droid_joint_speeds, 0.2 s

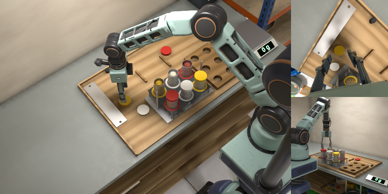R joints -8 49 29 79 -26 58 -9, 560 249 89, -1 -1 -100, 77 -64 0, 65. Torso joints 403. Base. Camera -191 656 1286, 46 -32 -83, -62 -78 -5

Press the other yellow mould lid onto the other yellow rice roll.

[-0.06, 0.19, -0.06, -0.04, -0.06, -0.14, -0.03, 0.53, 0.000, 0.000, 0.000, 0.00]
